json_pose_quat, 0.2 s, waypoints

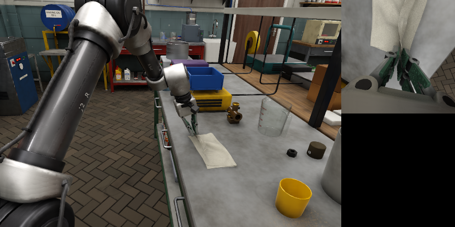R 805 -485 896, 2 -32 -95, -5 95 -32, 8. Camera 28 -267 1347, 89 -14 -43, -14 -99 3
{"arm": {"position": [0.805, -0.485, 0.896], "rotation": [0.006, -0.029, 0.986, -0.163], "gripper": 0.008}}

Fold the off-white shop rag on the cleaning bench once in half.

{"arm": {"position": [0.804, -0.487, 0.895], "rotation": [0.001, -0.027, 0.996, -0.084], "gripper": 0.041}}
